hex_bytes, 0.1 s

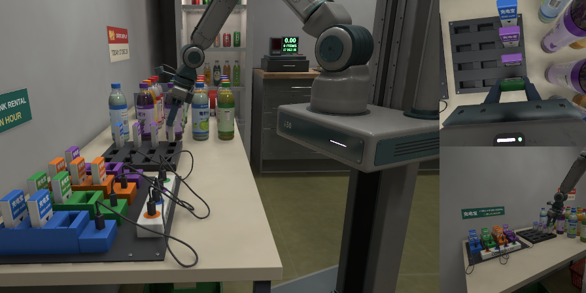R -166 251 1088, -35 94 -1, -2 0 100, 45. Base. Camera 357, 0 30 95, 100 0 0

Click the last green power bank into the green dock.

8A27417B9800800800AD6800800800
